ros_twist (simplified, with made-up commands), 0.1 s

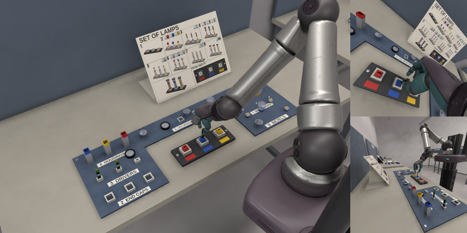R 474 -28 83, 4 0 -100, 97 -26 3, 10, tips 15 29 124, 15 65 125, 6 43 72, -10 41 64, -22 40 58. Camera -89 574 962, 55 -46 -70, -67 -75 -3

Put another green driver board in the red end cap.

twist: {linear: {x: 0.000, y: 0.000, z: 0.000}, angular: {x: 0.00, y: 0.00, z: 0.00}}
gripper: {position: 0.009}
thumb: {thumb_x: 0.000, thumb_y: 0.000, thumb_z: 0.000}
index: {index_x: 0.000, index_y: 0.000, index_z: 0.000}
middle: {middle_x: 0.000, middle_y: 0.000, middle_z: 0.000}
ring: {ring_x: 0.000, ring_y: 0.000, ring_z: 0.000}
little: {little_x: 0.006, little_y: -0.011, little_z: 0.014}
